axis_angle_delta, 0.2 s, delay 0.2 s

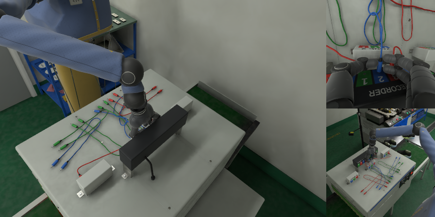R 905 -240 99, -2 26 -96, -2 96 26, 11, tips 0 -17 159, 15 15 160, -15 17 160. Base. Camera 1302 -660 887, -41 54 -74, 73 68 9

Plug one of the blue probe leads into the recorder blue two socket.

position: -0.2 0.1 -0.2; rotation: -0.81 0.39 0.44 0.5; gripper: 0.6; thumb: 0.0 -0.2 -0.1; index: 0.0 -0.8 0.0; middle: 0.0 -0.5 0.0
base: 0.0 0.0 0.0
